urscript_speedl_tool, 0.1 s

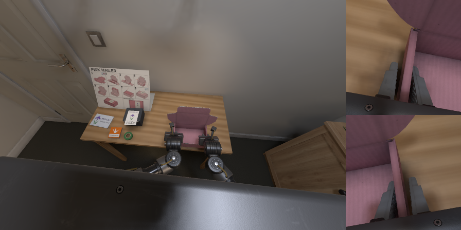R 220 753 327, 11 75 65, 99 -8 -8, 20. L 7 752 351, 1 75 66, 99 6 -8, 20. Base. Head 6 57. Camera 1557, 0 84 55, 100 0 0

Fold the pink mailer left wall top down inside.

speedl(in_tool([0.000, 0.000, 0.000, 0.00, 0.00, 0.00]), a=5) # right
rq_move(209) # right
speedl(in_tool([0.093, 0.003, -0.096, -0.03, -0.01, -0.05]), a=5) # left
rq_move(195) # left
set_base([0.000, 0.000, 0.00])
set_head([0.00, 0.00])
